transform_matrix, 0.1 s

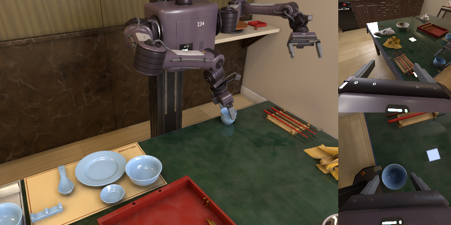R 322 77 54, 7 40 -91, 99 -17 1, 88. L 350 481 250, 74 -46 -50, -54 -84 -3, 110. Base. Camera 1118 -653 695, -75 41 -53, 48 88 0
right matrix: 0.151 0.986 0.073 0.322 0.902 -0.168 0.397 0.077 0.404 0.006 -0.915 0.054; gripper: 0.088
left matrix: 0.403 -0.542 0.738 0.350 -0.296 -0.840 -0.455 0.481 0.866 -0.035 -0.499 0.250; gripper: 0.110
base: 0.000 0.000 0.000

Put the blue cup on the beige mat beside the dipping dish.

right matrix: 0.151 0.986 0.074 0.324 0.902 -0.168 0.399 0.083 0.405 0.007 -0.914 0.041
left matrix: 0.402 -0.542 0.738 0.350 -0.297 -0.840 -0.455 0.481 0.866 -0.036 -0.498 0.250
